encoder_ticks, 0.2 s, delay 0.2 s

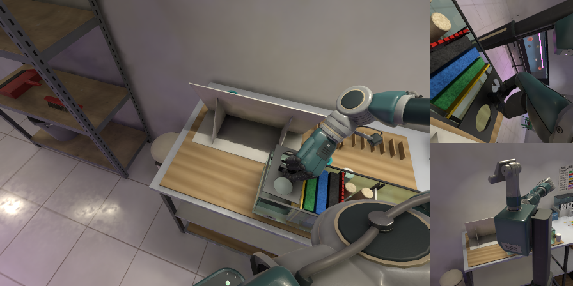R joints 54 108 -86 115 135 -65 -159, 266 -352 194, 42 29 -86, -67 74 -7, 7, tips 15 34 124, 23 56 126, 6 56 125, -10 43 56, -22 42 51. Torso joints 779. Base. Head -28 54. Camera 115 -40 711, 51 -27 -81, -47 -88 0
2658,3273,1072,3360,3583,1310,244,7,15,34,124,23,56,126,6,56,125,-10,43,56,-22,42,51,779,0,0,2048,1728,2667

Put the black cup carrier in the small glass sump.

2656,3261,1072,3347,3587,1294,238,0,15,49,119,22,48,122,6,48,120,-10,42,56,-21,41,51,779,0,0,2048,1728,2667
